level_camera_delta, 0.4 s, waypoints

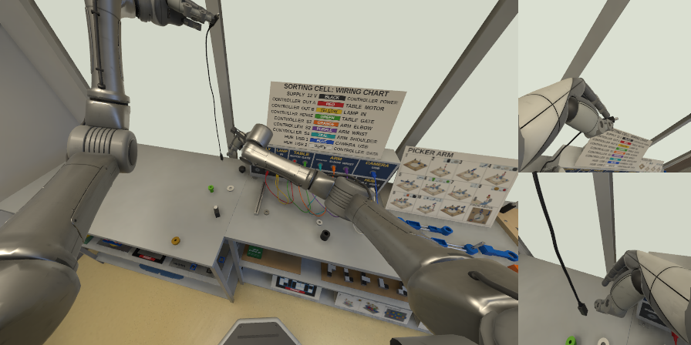R -134 480 645, -65 76 5, 7 -1 100, 17, tips 15 27 134, 17 74 135, 6 47 80, -11 43 71. L -136 27 643, 95 29 -6, -6 0 -100, 0, tips 17 -39 134, 18 -61 136, 7 -48 68, -11 -46 60. Base. Camera 1500, 0 70 72, 100 0 0

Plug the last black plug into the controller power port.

R502500500500500500499t500501500i500500500m500500500r500501500 L502500500500499501501t503484495i502515494m500500500r500500500 B500500500
